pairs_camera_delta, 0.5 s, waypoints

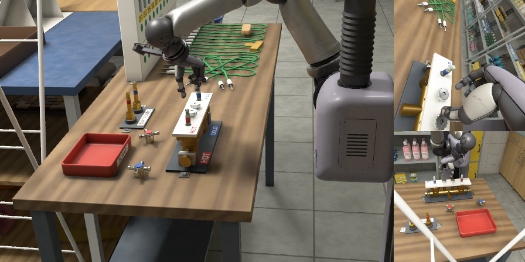R -16 -102 1432, 6 90 44, 67 -36 65, 23, tips 13 15 104, 13 64 105, 5 37 62, -8 33 55. Base. Camera 1495, -6 -89 -44

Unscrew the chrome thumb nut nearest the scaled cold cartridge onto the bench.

position x=+10 y=-6 z=+10 rotation rx=+0.7 ry=+5.7 rz=+3.1 grip=+1 thumb thumb_x=+0 thumb_y=+0 thumb_z=+0 index index_x=+0 index_y=+2 index_z=+0 middle middle_x=+0 middle_y=+0 middle_z=+0 ring ring_x=+0 ring_y=+0 ring_z=+0 | base forward=+0 left=+0 turn_left=+0.0
